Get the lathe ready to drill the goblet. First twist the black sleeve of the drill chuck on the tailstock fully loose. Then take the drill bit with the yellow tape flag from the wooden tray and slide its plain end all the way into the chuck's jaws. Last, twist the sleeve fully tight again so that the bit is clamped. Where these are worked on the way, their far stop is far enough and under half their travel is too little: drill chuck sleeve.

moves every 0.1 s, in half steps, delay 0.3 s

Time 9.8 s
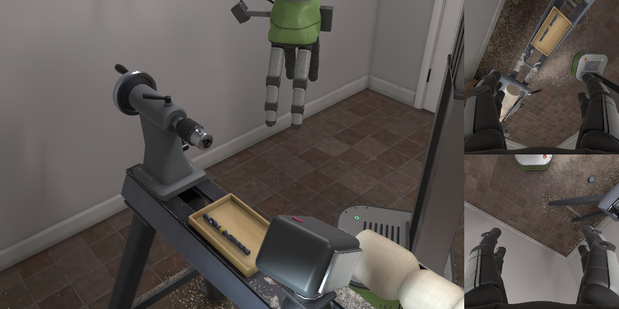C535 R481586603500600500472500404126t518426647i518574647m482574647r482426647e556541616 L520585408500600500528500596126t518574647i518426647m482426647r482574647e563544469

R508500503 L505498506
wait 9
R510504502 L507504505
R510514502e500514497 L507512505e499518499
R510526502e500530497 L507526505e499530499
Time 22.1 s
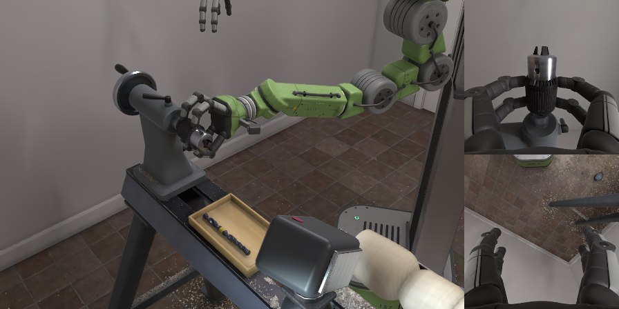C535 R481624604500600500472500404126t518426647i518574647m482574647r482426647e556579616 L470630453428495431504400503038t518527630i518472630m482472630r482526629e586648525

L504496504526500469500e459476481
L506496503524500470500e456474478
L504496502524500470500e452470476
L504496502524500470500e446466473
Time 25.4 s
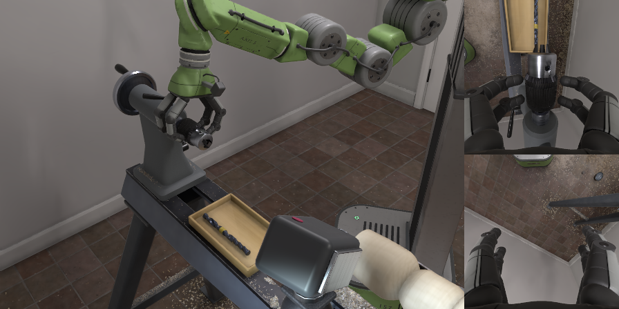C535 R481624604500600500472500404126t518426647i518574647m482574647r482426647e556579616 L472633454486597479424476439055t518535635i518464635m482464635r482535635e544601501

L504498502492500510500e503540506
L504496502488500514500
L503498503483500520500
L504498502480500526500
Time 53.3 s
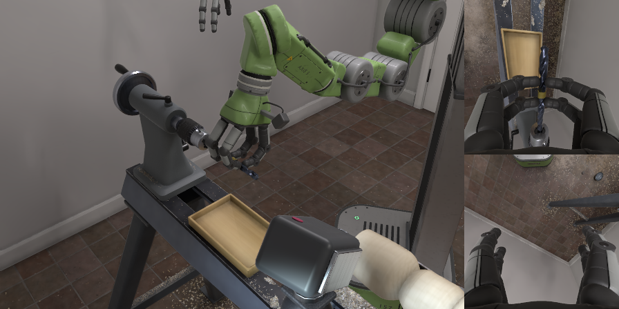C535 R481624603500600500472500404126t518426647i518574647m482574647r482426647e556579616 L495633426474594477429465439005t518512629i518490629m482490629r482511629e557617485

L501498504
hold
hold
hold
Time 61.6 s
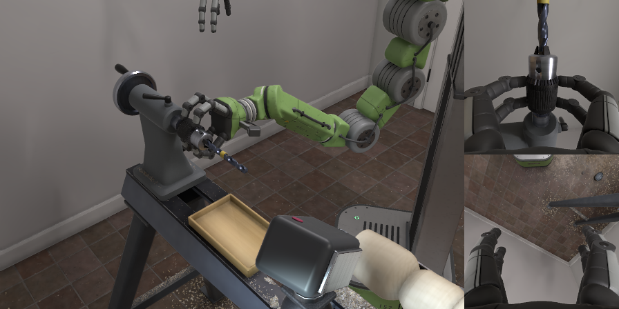C535 R481624603500600500472500404126t518426647i518574647m482574647r482426647e556579616 L470630453428484432513401510038t520528631i518473629m482473629r482527630e578677522

L507498502480500523500
L506498500483500520500
L504498502488500516500
L504498502491500511500
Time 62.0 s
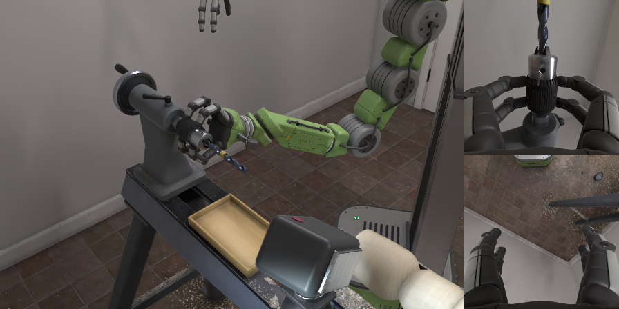C535 R481624603500600500472500404126t518426647i518574647m482574647r482426647e556579616 L470630453434459437532409525038t519527630i518473630m482473630r482527630e579681522

L504498502494500505500
hold
hold
Lt499486493i501521491m501521491r501480491
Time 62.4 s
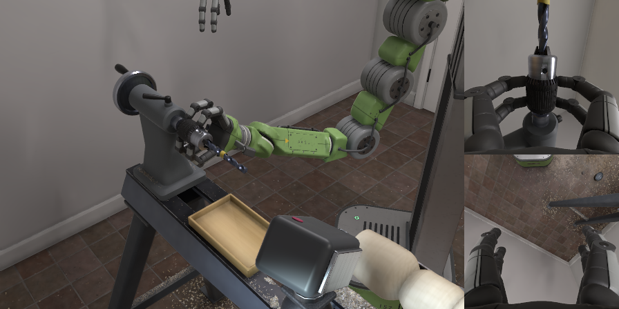C535 R481624603500600500472500404126t518426647i518574647m482574647r482426647e556579616 L471629453438448441541415532038t519527630i518473630m482473630r482527630e578681521

Lt500493497i500510497m500510497r500490497
Lt501500500i500501500m500501500r500499500
Lt500501500i500499500m500499500r500501500
Lt500502500i500499500m500499500r500501500
Lt500502500i500499500m500499500r500501500
Lt500503500i500497500m500497500r500503499
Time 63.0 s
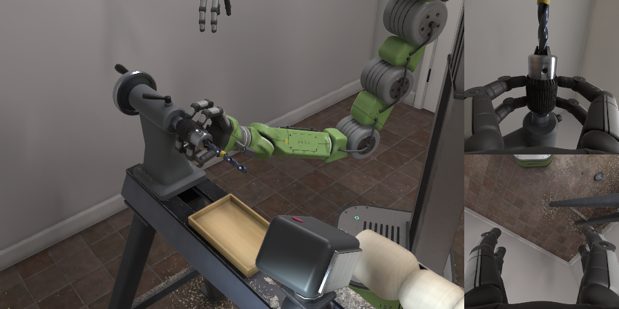C535 R481624603500600500472500404126t518426647i518574647m482574647r482426647e556579616 L471629453438448441541415533040t519528631i518472630m482472631r482527631e578681521

Lt500506505i500493505m500493505r500508505
Lt499505504m500494505r500507505
L504498502i500497504m500497504r500504504
Li500500501m500500501
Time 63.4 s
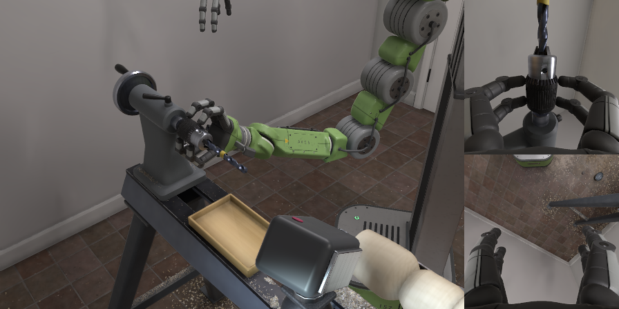C535 R481624604500600500472500404126t518426647i518574647m482574647r482426647e556579616 L471629453438448441541415533046t519531631i518469631m482469631r482530631e578681521

L504498502501500499500r500499500
L503496500504500496500
L503496500510498491500
L504496502514498485500
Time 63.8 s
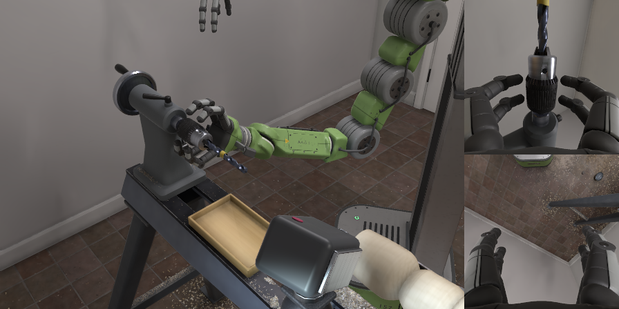C535 R481624603500600500472500404126t518426647i518574647m482574647r482426647e556579616 L471629453438448441541415533055t518535635i518464635m482464636r482536635e578681521

L503498503517500480500
L503496503517502477500
L503496503520502474500
L501498501523500471500
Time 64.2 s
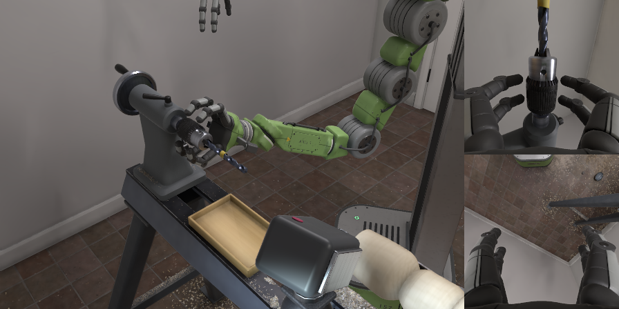C535 R481624603500600500472500404126t518426647i518574647m482574647r482426647e556579616 L471630453435458437533409526055t518535635i518464635m482464636r482536635e579681522

L500498503524500470500
L501500504526502469500
L503498503524502467500
L501498501524500467500
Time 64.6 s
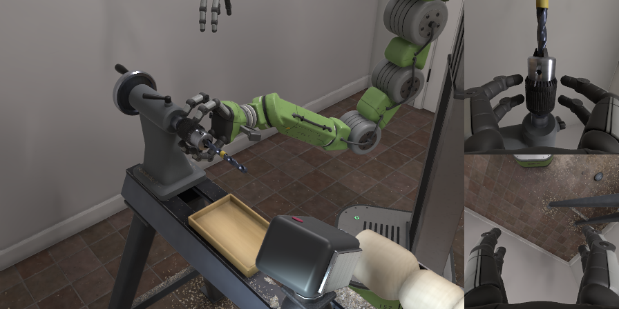C535 R481624604500600500472500404126t518426647i518574647m482574647r482426647e556579616 L471630453429481432515402512055t518535635i518464635m482464636r482536635e579679522

L501498501526500469500
L504496502526500469500
L504498502526500469500
L503496500526500469500
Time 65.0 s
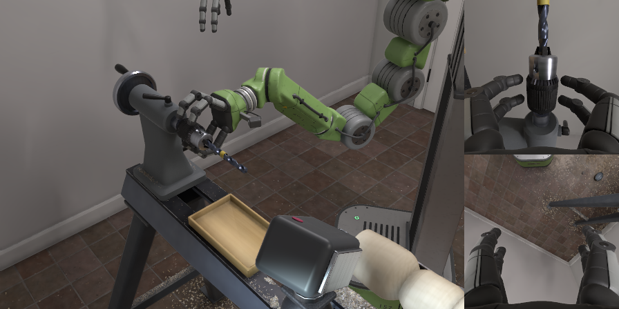C535 R481624604500600500472500404126t518426647i518574647m482574647r482426647e556579616 L470631453428510432492401493055t518535635i518464635m482464636r482536635e573673520

L503496500526500469500
L504498502526500469500
L503498503526500469500
L503496503526500469500
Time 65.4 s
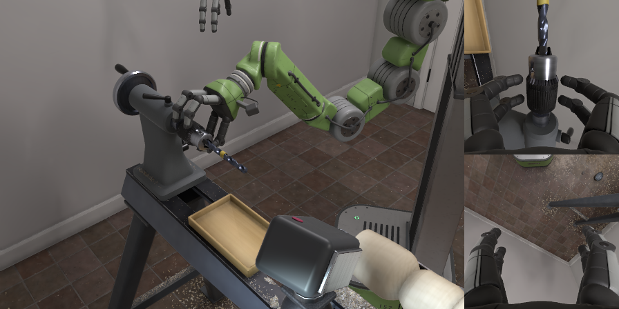C535 R481624603500600500472500404126t518426647i518574647m482574647r482426647e556579616 L471632453433538437470408476055t518535635i518464635m482464636r482536635e565663516

L504496502524500470500
L504498502524500470500
L503498500526500469500
L501496501526500469500
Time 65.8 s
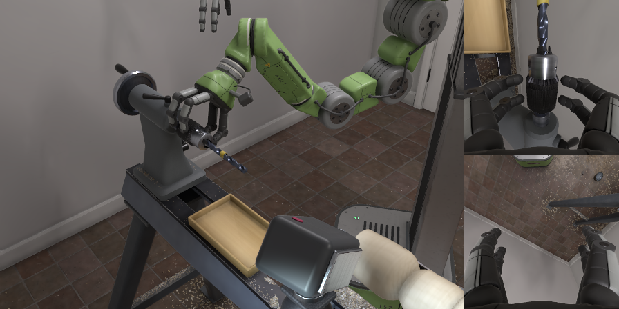C535 R481624603500600500472500404126t518426647i518574647m482574647r482426647e556579616 L471632453444563446451423460055t518535635i518464635m482464636r482536635e556650510

L503496503524500470500
L504496502524500470500
L504496502524500473500
L503498503520500477500
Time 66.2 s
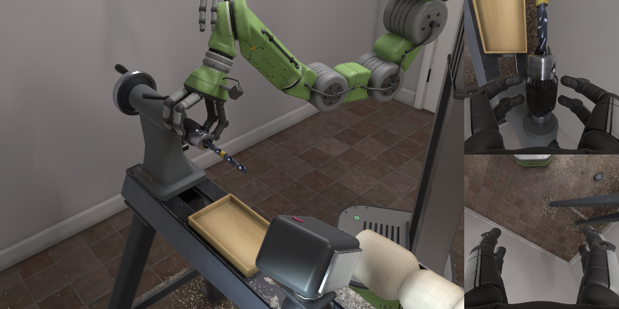C535 R481624603500600500472500404126t518426647i518574647m482574647r482426647e556579616 L471633454461583460436444448055t518535635i518464635m482464636r482536635e549633505

L504498502515500481500
L506496503511500488500
L506496503506500495500
L504498502503500497500
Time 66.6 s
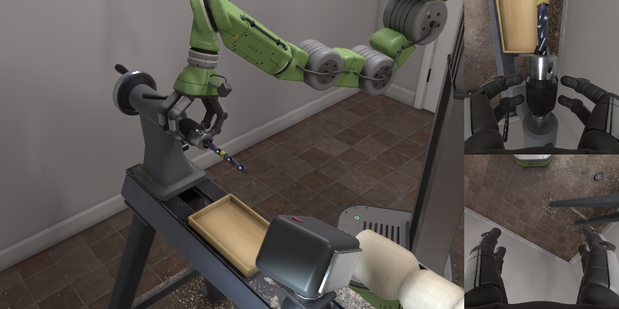C535 R481624603500600500472500404126t518426647i518574647m482574647r482426647e556579616 L472633454479594474427467440055t518535635i518464635m482464636r482536635e544617501

L504498502
L504498502
hold
Lt500496496i500505495m500505495r500496495
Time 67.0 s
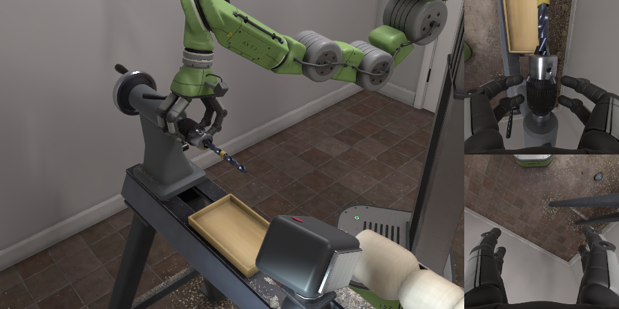C535 R481624603500600500472500404126t518426647i518574647m482574647r482426647e556579616 L472633454483596478425473439055t518535635i518464635m482464636r482536635e542611500

L503498500497500500500t500495496r500495495
Li500505496m500505496r500495496
L503498503i500504499m500504499r500496499
L503498503i500501500m500505500r500495500
Lt500499500m500501500r500495500
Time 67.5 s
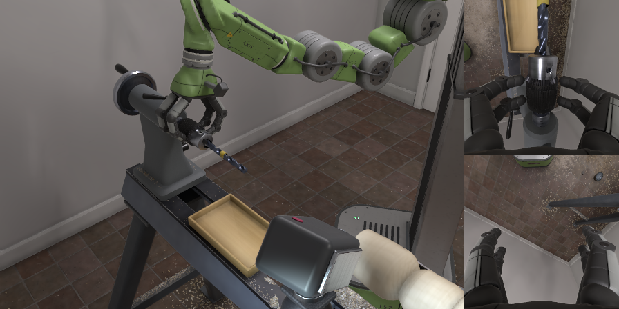C535 R481624603500600500472500404126t518426647i518574647m482574647r482426647e556579616 L472633454483596477425473439048t518532632i518468632m482468632r482532632e542611500

L504498502499500501500t500498500r500501500
L504498502497500506500t500497500
L503498503492500510500t500494499m500500499r500501499
L504498502488500514500t500495498i500508497m500508497r500491497
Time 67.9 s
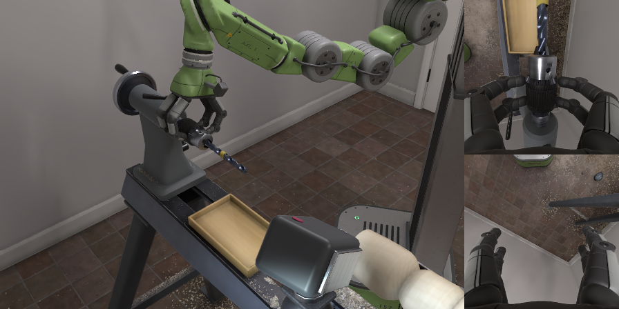C535 R481624603500600500472500404126t518426647i518574647m482574647r482426647e556579616 L472633454483596477425472439045t518530631i518470631m482471631r482529631e542611500

L504498502485500519500t500490496i500518493m500518493r500482493
L503498503480500526500t500485492i500525488m500525488r500475488
L503496503477500529500t500484492m500524489
L504496502476500530500i500522490m500523490
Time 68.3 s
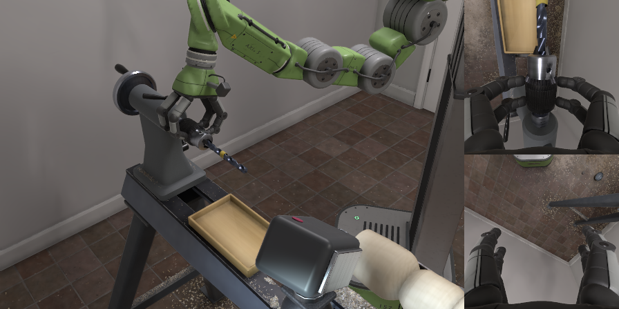C535 R481624603500600500472500404126t518426647i518574647m482574647r482426647e556579616 L472633454477593472427465441042t518528631i518470631m482470630r482529630e544617501

L504496502474500531500m500522491
L506496503474500531500i500522491
L506496503476500530500
L506496503476500530500
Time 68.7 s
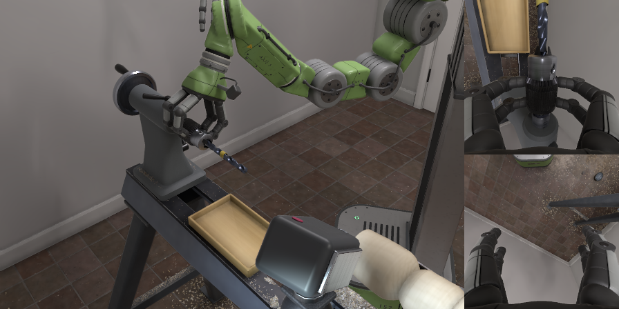C535 R481624603500600500472500404126t518426647i518574647m482574647r482426647e556579616 L471633453460582458437442448038t518527631i518473629m482473629r482527630e549633505

L506496503474500531500
L506498503474500531500
L506498503474500531500
L506498503474500531500
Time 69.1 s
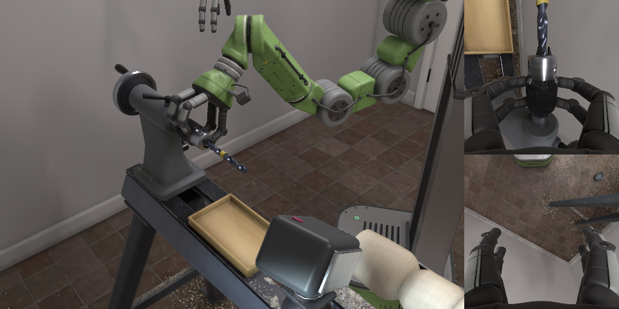C535 R481624603500600500472500404126t518426647i518574647m482574647r482426647e556579616 L471633453444562445452422461038t518527631i518473629m482473629r482527630e555649510

L506498503474500531500
L506498503474500531500
L506498503474500531500
L506498503474500531500t501484491i500521492m500521492r500476487
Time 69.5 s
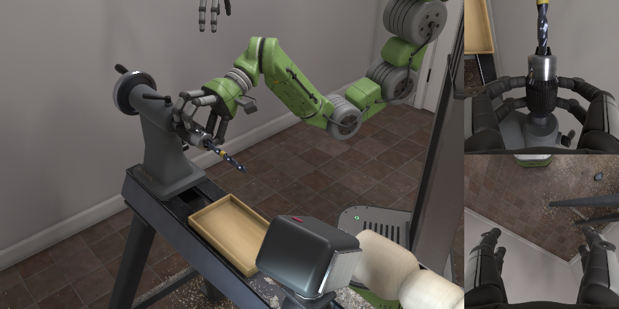C535 R481624603500600500472500404126t518426647i518574647m482574647r482426647e556579616 L470632453433537436471407477038t518527631i518473629m482473629r482527630e564662515

L504498502473500533500
L504496502473500533500t500483490i500519494m500520494r500475486
L507496502474500534500
L507496502473500535500t499482488m500518496r500474484
